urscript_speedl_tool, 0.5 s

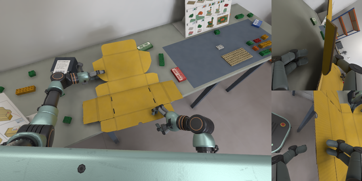R 97 658 214, -61 72 34, -22 -56 80, 46, tips 0 -32 129, 12 31 131, -12 31 131. L -186 630 481, 87 26 42, 43 -82 -38, 40, tips 0 29 129, 12 -28 131, -12 -28 131. Base. Head 2 60. Camera 683, 0 87 50, 100 0 0

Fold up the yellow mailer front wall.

speedl(in_tool([-0.019, 0.061, 0.034, 0.00, 0.00, 0.00]), a=5) # right
rq_move(161) # right
set_thumb([0.000, 0.000, 0.000]) # right
set_index([0.000, 0.000, 0.000]) # right
set_middle([0.000, 0.000, 0.000]) # right
speedl(in_tool([0.003, 0.028, -0.009, 0.00, -0.01, 0.22]), a=5) # left
rq_move(175) # left
set_thumb([0.000, 0.000, 0.000]) # left
set_index([0.000, 0.000, 0.000]) # left
set_middle([0.000, -0.001, -0.002]) # left
set_base([0.000, 0.000, 0.000])
set_head([0.00, 0.00])
